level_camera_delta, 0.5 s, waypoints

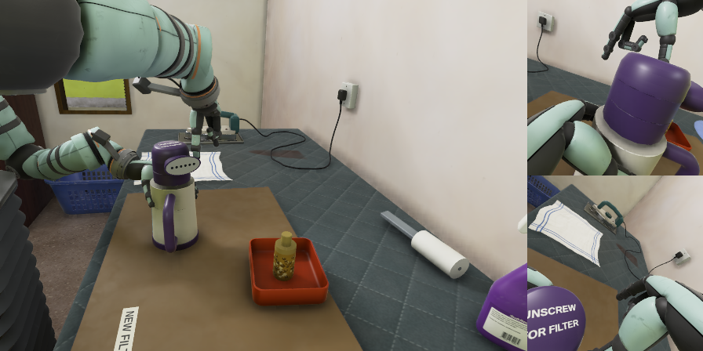R -99 193 585, 0 100 0, 25 0 97, 51, tips 15 -2 103, 13 87 104, 6 37 62. L -161 285 554, 55 44 -71, -79 0 -61, 73, tips 13 2 105, 18 -83 105, 4 -84 106. Base. Camera 398, 2 38 92, 100 -5 0

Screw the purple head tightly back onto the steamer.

R446502467500484501501t498499500i500500500m500500500 L500502500500500500485t499464498i499517502m499519499 B500500500
